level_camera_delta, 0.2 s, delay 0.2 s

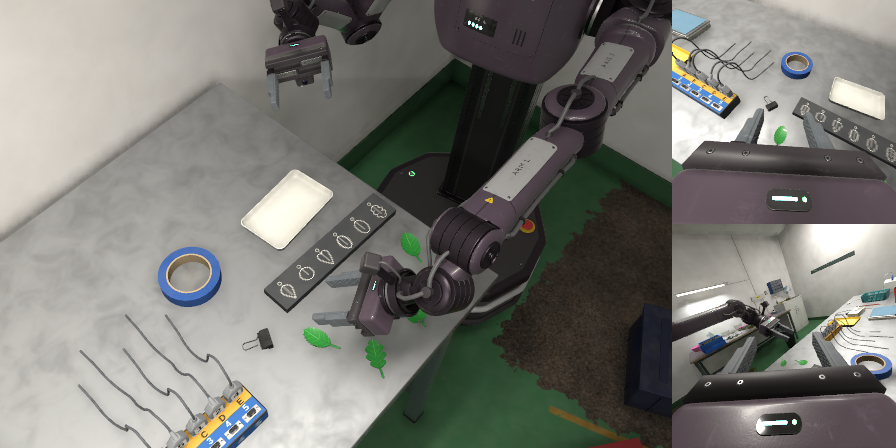R -42 845 825, 7 -8 -99, -96 25 -9, 80. L 7 956 498, -75 62 23, 30 0 96, 57. Camera 1114, 2 83 56, 100 -2 0

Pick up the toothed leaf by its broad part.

R500535501 L501535500
